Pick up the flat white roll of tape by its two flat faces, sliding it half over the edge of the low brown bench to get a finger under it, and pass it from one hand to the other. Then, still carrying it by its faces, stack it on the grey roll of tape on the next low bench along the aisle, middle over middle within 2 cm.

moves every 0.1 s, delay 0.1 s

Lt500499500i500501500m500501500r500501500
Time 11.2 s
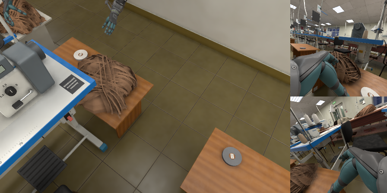C558 R278725554572559464455501411096t515488623i521606624m504606625r487607622e290709675 L424751558439564453464531588096t515512623i521394624m504394625r487393622e487655582

L497502499500499500500t500489501i500512501m500512500r500512500
L492504497501498500500i500513501
L482509492502496499500t500485501i500513501m500512500r500512500
L471513488504494498500t500487500i500512500m500512500r500512500
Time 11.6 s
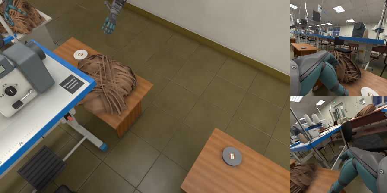C558 R278725554572559464455501411096t515488623i521606624m504606625r487607622e290709675 L422752557440564452463530588081t515502624i521407625m504405625r488404622e487656583

L461519483505492498500t500488500i500510500m500512500r500512500
L454523481505490497500t500495500i500502500m500502500r500506500
L451525479506489497500t501484499i500508500m500504500r500504500
L450525479506489497500t500496500i500503500m500502500
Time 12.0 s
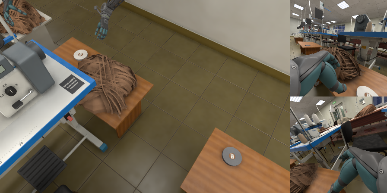C558 R278725554572559464455501411096t515488623i521606624m504606625r487607622e290709675 L407760549448569449453526584060t515490624i521416626m504414625r488416622e483668590

L451525477506489497500t500487499i500509499m500506499
L451525478506489496500t499506500i500498500m500502500e457549511
L450525478506489496500i500497500e450546506
L450525478506489497500
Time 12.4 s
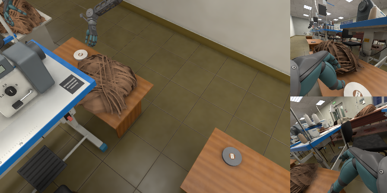C558 R278725554572559464455501411096t515488623i521606624m504606625r487607622e290709675 L388770540459575448441522578047t515482624i521421625m504419625r488417622e469689597

L453523479506490497500
L459520481506491498500
L468515486504493498500
L479511490503495498500
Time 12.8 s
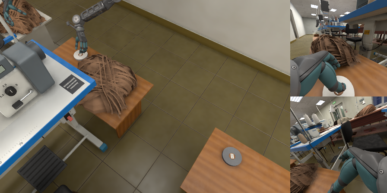C558 R278725554572559464455501411096t515488623i521606624m504606625r487607622e290709675 L370780532469581450432518571054t515488624i521418625m504418625r488417622e447704597

L489506495
L497503498501499500500
hold
hold
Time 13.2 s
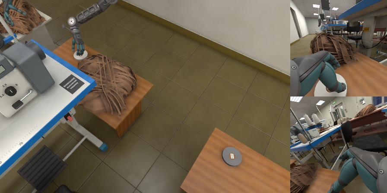C558 R278725554572559464455501411096t515488623i521606624m504606625r487607622e290709675 L366782530471582450430517569054t515488624i521418625m504418625r488417622e439707597

hold
L498500496
L496501492
L493504485
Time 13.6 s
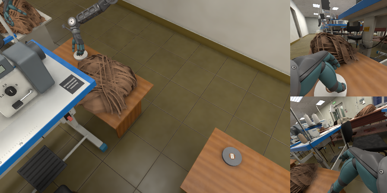C558 R278725554572559464455501411096t515488623i521606624m504606625r487607622e290709675 L366782528471582450429517569054t515488624i521418625m504418625r488417622e438707596

L491507480
L491511479e483502487
L492514482
L496516491
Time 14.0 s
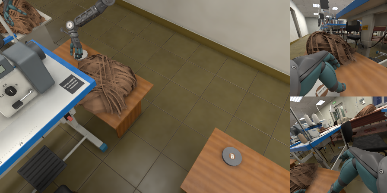C558 R278725554572559464455501411096t515488623i521606624m504606625r487607622e290709675 L363785522471582450429517569054t515488624i521418625m504418625r488417622e433708593

L501516500
L507513510
L512508516
L518503522
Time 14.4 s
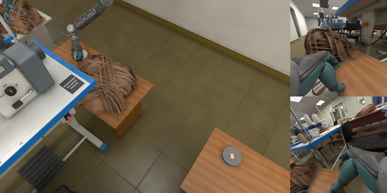C558 R278725554572559464455501411096t515488623i521606624m504606625r487607622e290709675 L364791523471582450429517569054t515488624i521418625m504418625r488417622e431709594

L522501527
L522501529e523496511
L520501527
L514500519
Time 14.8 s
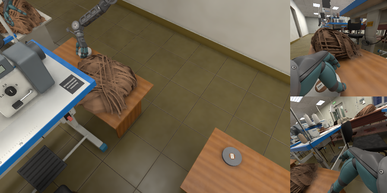C558 R278725554573559464455501411096t515488623i521606624m504606625r487607622e290709675 L371791533471582450430517569055t515488624i521418625m504418625r488417622e437708598

L510500512
L504500506
hold
Lt499501501
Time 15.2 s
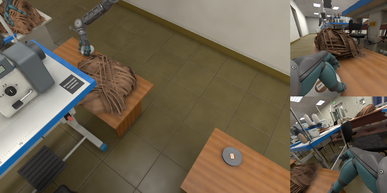C558 R278725554572559464455501411096t515488623i521606624m504606625r487607622e290709675 L375791537471582450429517569055t515488624i521418625m504418625r488417622e442706600

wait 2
R502501501501501499500t500511501i500489501m500488500r500488500 L501500502
R505503501502501498500 L503501504
R509506501503503495500t500513501i500487500m500488500r500489500e500500505 L506501507t499500499
R513508502504504493500t500512500i500489500m500488500r500489500e497499509 L508500510t499502499i500501500
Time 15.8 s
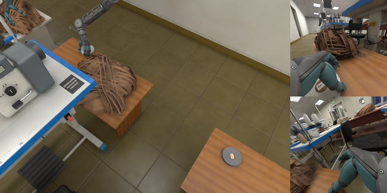C558 R279725554573558464454502411085t515497624i521596626m504597625r488597622e290709676 L375791538471582450429517569055t515489625i521418625m504418625r488417622e442706600

R517511504506505491500t500512500i500488500m500488500r500488500e502501509 L510500513t500496499i500503500m500502500
R519512504507505490500t500512500i500488500m500488500r500488500e509503506 L509500513t500492499i500505499m500503499
R520512503507506489500t500511500i500488500m500488500r500488500e508502506 L508500509t500493500i500503500m500502500
R521512502507506490500t500502500i500499500m500499500r500494500e503500508 L504500504t500497500i500501500
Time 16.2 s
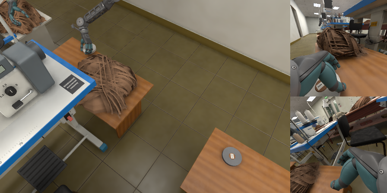C558 R285729556577553464450515415057t515510624i521582625m504583625r488584622e291709679 L378791542471582450430517569050t516486624i521421625m504420625r488417622e445705602

R520512503508506490500t501512498i500494499m500497499r500495500e505501507 L500499500t500501500i500498500m500499500
R519512503508506490500t500503500i500498500m500497500e510503505 L496497497t499506500i500496500m500498500
R520512503507506489500t500503500r500498500e509502506 L497491496
R521512503507506489500t500508499i500494500m500496500e504500507 L499486496501499501500
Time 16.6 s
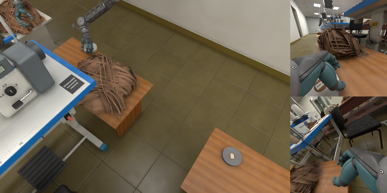C558 R293733557581546462446531422040t516521624i521575625m504577625r488576622e294710681 L379791543471582450430517569049t515484624i521421625m504420625r488417622e446705603

R521513503507506489500t500499500i500499500m500499500e505500506 L501482500502499504500
R520513504508506490500t500498500i500501500e506501505 L503480503504498507500t500494500i500505500m500505500r500505500
R521513503507506490500e508502504 L507481506507497511500
R521512503507506490500e505501505 L511482508509496514500i500505500m500505500r500505500
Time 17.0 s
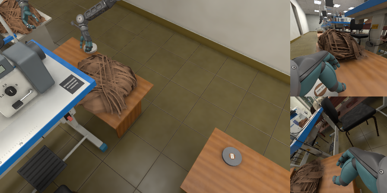C558 R301738558583537459445546430037t515521624i521573625m504574625r488575622e296710684 L379784543468582452428512568053t515487624i521419625m504420625r488418622e451703603

R521512503507506489500e503500505 L513486510510496516500i500501500m500501500r500504500
R520512503508506489500e505500504 L514489511510496517500t501489498i500506499m500503499
R520513504508506489500e505501504 L516493510510495517500t500497500i500502500m500501500
R521512503507506490500e503501504 L519496510510495517500t501490498i500507499m500504499
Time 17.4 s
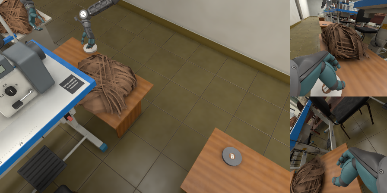C558 R309742559585530456447561441040t515519624i521574625m504574625r488575622e298710686 L383778547453579460424487564041t515480624i521424625m504424625r488424622e462696603

R521512504507506490500e505501504 L521499509510495517500t500505501i500499501m500500501
R521512503507506490500e505500503 L521500510510496517500
R521512503507506489500e502500502 L521501510511496517500
R520512503507506489500e498499502 L521502511511496517500i500499500
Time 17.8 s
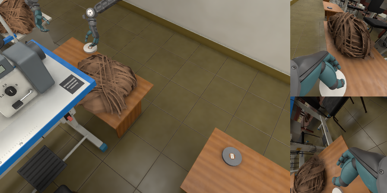C558 R318747561584523451452574452040t515519624i521574625m504574625r488575622e300711687 L390777551438571466426461556037t515478624i521427626m504426625r488425622e473686603

R520512504508506489500e499500502 L520503511510495517500
R520512504508506490500e505500501 L520505512510495517500
R521512504507506490500e505501501 L520505513511495517500
R521512503507506490500e504500500 L520505512511496517500e512480496
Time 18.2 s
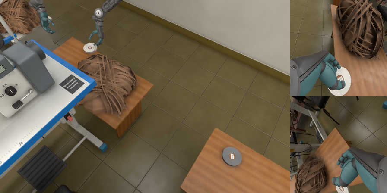C558 R327752562582515445461586466040t515519624i521574625m504574625r488575622e301711688 L398778556422556472437435542040t515481624i521426626m504425626r488425622e482674604

R521513503507506489500e506501500 L519506511510496517500e510483495
R521512503507506489500e506501499 L517507510510496517500e507489501
R521512504507506489500e502501499 L514510509510495517500e502499516
R521512505508506490500e499500499 L512514508511495516500e496509529
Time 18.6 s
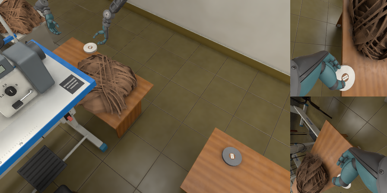C558 R334756563580509440471593476040t515519624i521574625m504574625r488575622e303711688 L404779560413542473451418531040t515481624i521426626m504425626r488425622e485670603

R520512505508506490500e498500498 L507519505511495516500
R520512504507506490500e499500497 L504522502510495517500
R521512503507506489500e498500497 L502524500510496517500e478529526
R521511502507506490500e499500496 L500523500510496517500e475530520
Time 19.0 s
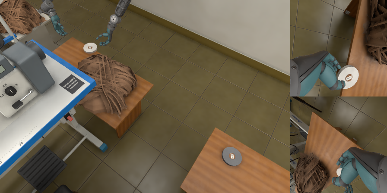C558 R343761565576505435483598488040t515519624i521574625m504574625r488575622e302711687 L407786563407525472470406516040t515481624i521426626m504425626r488425622e481676615

R519511503507505491500e498500495 L498521501510496515500e474529513
R516509503506504492500e502500497 L497518500508496513500e477524506
R511507502504503494500 L498513500506498510500
R508504501503502496500 L498508499504499506500
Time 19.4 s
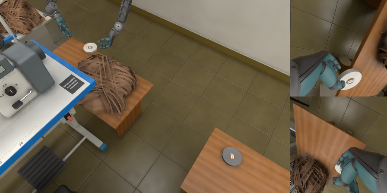C558 R350765566571502429496600499040t515519624i521574625m504574625r488575622e303711685 L407794563405507468493400501040t515481624i521426626m504425626r488425622e470689620

L500504500502499503500
hold
L499500500500500500500
hold
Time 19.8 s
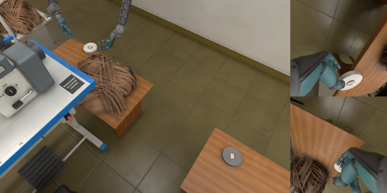C558 R352766566570502428499600501040t515519624i521574625m504574625r488575622e304711685 L407795563406503467497400499040t515481624i521426626m504425626r488425622e468690620

hold
L499500499t500497500i500502500m500501500r500504500
L496501498t500490499i500506499m500503499
L492501495500500501500t500497500i500502500m500502500
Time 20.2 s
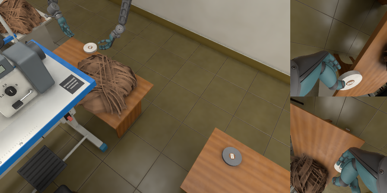C558 R352766566570502428499600501040t515519624i521574625m504574625r488575622e304711685 L407795562405504468497400499040t515481624i521426626m504426626r488426622e468690620

R500500500 L488501493t500490498i500506499m500504499
L485500492499500501500t500499500i500501500m500501500
L483500493t500492498i500505499m500503499
L485500495t500505501i500498500m500500501
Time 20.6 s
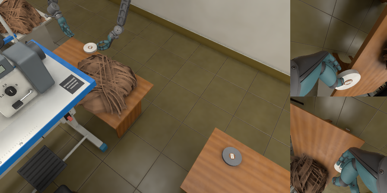C558 R352766566570502428499600501040t515519624i521574625m504574625r488575622e304711685 L402796560405502468498400499026t515472623i521432625m504429625r488429622e467692618

L488500496t500500501i500503500m500504500r500505500
L493500497i500502501
L497500498t500498501m500505500r500505500
Lt500497500i500504500m500504500r500505500
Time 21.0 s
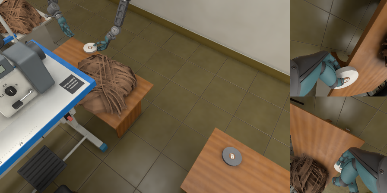C558 R352766566570502428499600501040t515519624i521574625m504574625r488575622e304711685 L397796558405502468498400500024t515472624i521434625m504432625r488432622e465693617

Lt500496500i500505500m500504500r500505500
Lt500496500i500505500m500505500r500505500
Lt500496500i500505500m500505500r500505500
Lt500496500i500505500m500505500r500505500
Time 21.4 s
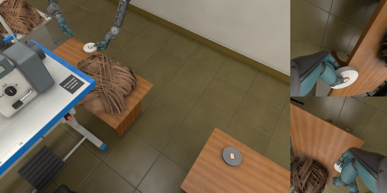C558 R352766566570502428499600501040t515519624i521574625m504574625r488575622e304711685 L397796558405502468498400500016t515469624i521439625m504437625r488438622e465693617

Lt500501500i500501500m500505500r500506500
Lt500495499i500503499m500501500r500501499
L500499500t501485495i500507497m500502498r500502499
R501501499 L500497500t502476492i499511496m500503498r500503499
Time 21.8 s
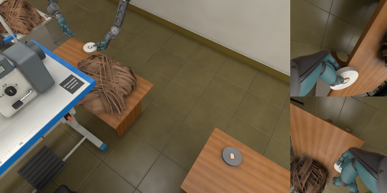C558 R352766566570502428499600501040t515519624i521574625m504574625r488575622e304711685 L397796558405502468498400500014t516470625i521441626m504442626r487443622e465693617

R503501497 L500492500t502475491i499513495m500505497r500503499
R506502495 L499487499m500506497r501504499
R508502493 L498481496500502500500t501478491i499514494
R509503492 L496477492500504501500
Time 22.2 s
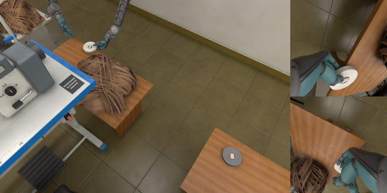C558 R353766565570502428499600501040t515519624i521574625m504574625r488575622e305711684 L397793558405502467498400499010t516466624i521441626m504441625r487442622e467692617

R510503490 L493474487500506501500m501505498
R510503490 L489473481500508500500
R509503490 L487473477500510500500
R509502490 L486473475500511500500
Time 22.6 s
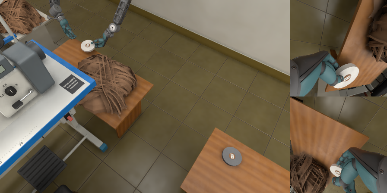C558 R357768562570502428499600501040t515519624i521574625m504574625r488575622e308712680 L394783554403502475498400499010t516466624i520440625m504441624r488443622e474685610

R508502490 L486475476500510500500e507483458
R507502492 L487477479500509500500
R506502494 L490482483500507501500
R504502496 L493487489500506501500
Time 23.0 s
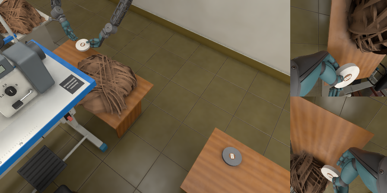C558 R360769558570502428499600501040t515519624i521574625m504574625r488575622e310712676 L389773544401502488498400500010t516466624i520440625m505441625r488443622e478679593

R502501498 L496493494
Lt500479492i501516494r500503499
R500500500
hold
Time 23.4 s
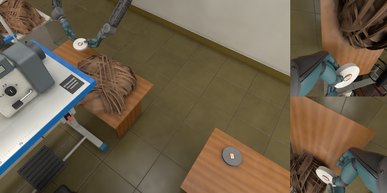C558 R361769557570502428499600501040t515519624i521574625m504574625r488575622e311712675 L387769541400502493498400500010t516466624i520440625m505441625r488443622e478677589

hold
R501500497501500499500t500502500i500499500m500499500r500496500
R503500494503500499500t500509499i500495499m500497499
R505499489506500498500t500503500i500498500m500499500 Lt499478492i498515495
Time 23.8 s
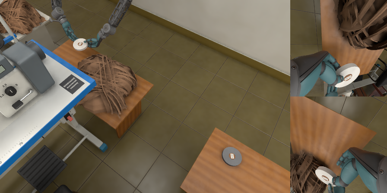C558 R362769557570502428499600502040t515519624i521574625m504574625r488574622e311712674 L387770541400502493498400500010t516466624i522440625m505441625r488443622e478677589

R508499485508500498500t501510498i500494499m500497499
R511499481508500498500t500501500i500499500m500499500e500497474
R513500481506500499500t500509498i500495499m500497499e496496471
R512501484504500499500t499498501i500501501m500500501e495495475
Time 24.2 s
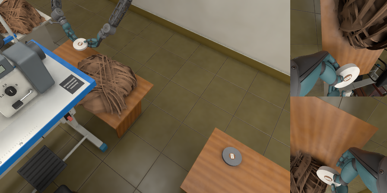C558 R365769552570507429501599511027t516528623i521569625m504571624r488571622e313711667 L387770541400502493498400500010t516466624i520440626m505441625r488443622e478677589

R510501488t500504500i500497500m500498500r500495500e498495481
R507501493t500499502i500498501m500497501e497497488
R504501496t500501501i500496500m500496500r500494500e496498492
R501500498t500501501i500496500m500496500r500494500
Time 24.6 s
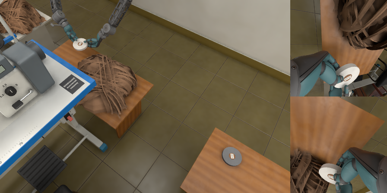C558 R369770546570509429502599514022t515530624i521566625m504569625r488567622e311709658 L387770541400502493498400500010t516466624i520440626m505441625r488443622e478677589

Rt500503500i500495500m500495500r500494500
Rt500504500i500496500r500494500
Rt500504500i500496500m500496500r500494500
Rt500499500i500495500m500495500r500499499
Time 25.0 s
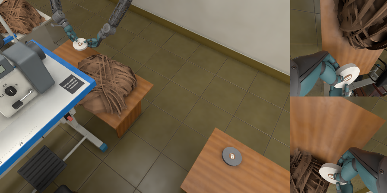C558 R369770546570509429502599514016t515532624i521562625m504564625r488561622e311709658 L387770541400501493499400500010t516466624i520440626m505441625r488443622e478677589

Ri500497500m500495500r500500499
Ri500501500m500495500
Rt500504499i500498499m500500499 Le500502503
Rt501513497i500493498m500498499r500499500 Le499507511
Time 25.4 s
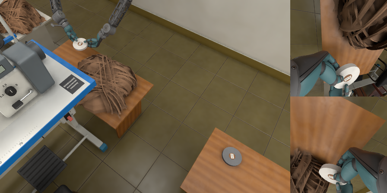C558 R369770546570509429502599514014t515530625i521559626m504559626r487560621e311709658 L387769541400501493499400500010t516466624i520440626m505441625r488444622e478677589

Rt502521493i499488496m500496497r500498499 L499500500e497511520
Rt502523491i499486495m500493497r500497499 Le495514525
Rt502522492 Le493516527
Lt499478492m500504499e491517528
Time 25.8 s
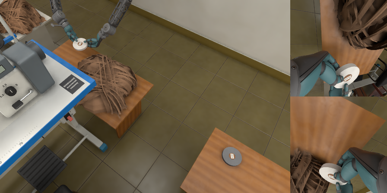C558 R369770546570509429502599514011t515533624i521559625m504560625r487560621e311709658 L387769541400501493499400500010t516466624i520440626m505441625r488444622e477681595

Rr501497499 Le488518529
Le485519530
L499500500e482520530
Le479520530
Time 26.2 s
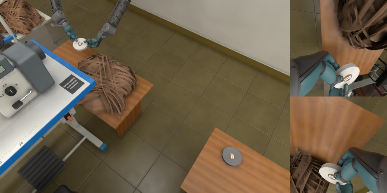C558 R369770546570509429502599514011t515533624i521559625m504560625r488560621e311709658 L387769541400502493498400500010t516466624i520440626m504441625r488444622e472688606

L499499499e475520529
Le471520527
Le468520525
Le466519523
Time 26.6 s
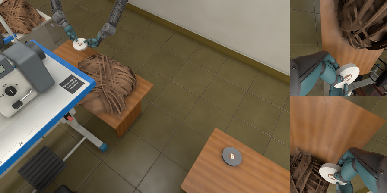C558 R369770546570509429502599514011t515533624i521559625m504559625r488560621e311709658 L387769541400502493498400500010t516466624i520440626m504441625r488444622e462695618

Lt498485495i500511496m500503499e467517519
Lt499495499i500503499m500501500r500501500
Lt500501500i500499500m500499500r500499500
L500500499t500503500i500496500m500496500r500496500
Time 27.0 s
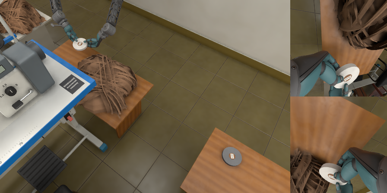C558 R369770546570509429502599514010t515533624i521559625m504559625r488560621e311709658 L387770542400502493499400499011t516467625i520440626m504441625r488444622e451701625

Lt500505500i500494500m500494500r500492500
Lt499518499i500485499m500483500r500483500
Li501483499m500483500
Li501488500r500490500
